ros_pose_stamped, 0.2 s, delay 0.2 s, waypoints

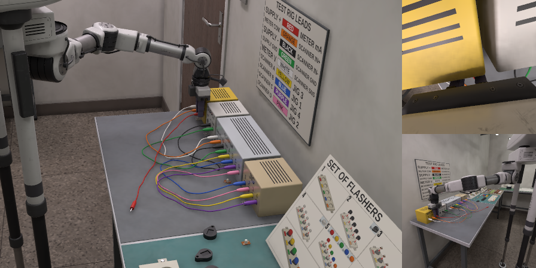R 844 57 47, 1 -1 -100, -35 -94 0, 19. Base. Camera -253 -1430 946, 53 71 -47, 82 -58 5
pose: {position: {x: 0.8443, y: 0.0569, z: 0.0466}, orientation: {x: 0.984, y: -0.178, z: 0.003, w: 0.002}}
gripper: {position: 0.0188}
base: {forward: 0.0000, left: 0.0000, turn_left: 0.000}

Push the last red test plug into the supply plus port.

pose: {position: {x: 0.8402, y: 0.0598, z: 0.0566}, orientation: {x: 0.985, y: -0.172, z: 0.006, w: 0.000}}
base: {forward: 0.0004, left: -0.0002, turn_left: 0.000}
